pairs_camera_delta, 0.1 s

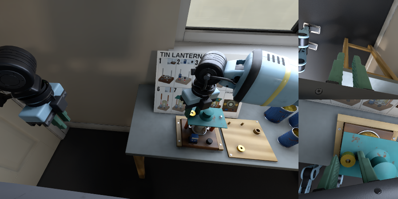R 167 51 521, 0 65 76, 95 -23 19, 34. L -273 72 430, -1 64 77, 3 -77 64, 17. Base. Head 6 50. Camera 581, 0 -64 -77

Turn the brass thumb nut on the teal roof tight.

R: position x=+0 y=+0 z=+0 rotation rx=+0.0 ry=-19.6 rz=-23.3 | L: position x=+0 y=+0 z=+0 | base forward=+0 left=+0 turn_left=+0.0
